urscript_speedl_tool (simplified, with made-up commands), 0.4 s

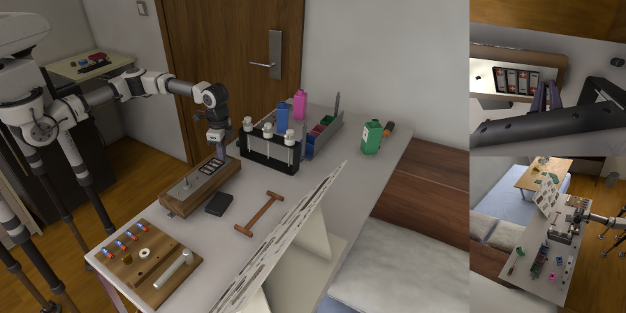R -89 618 861, 0 100 0, 30 0 95, 7. Base. Camera 679, -4 59 81, 100 7 0

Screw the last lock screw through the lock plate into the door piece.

speedl(in_tool([0.000, 0.000, 0.000, 0.00, 0.01, 0.17]), a=5)
rq_move(254)
set_base([0.000, 0.000, 0.000])
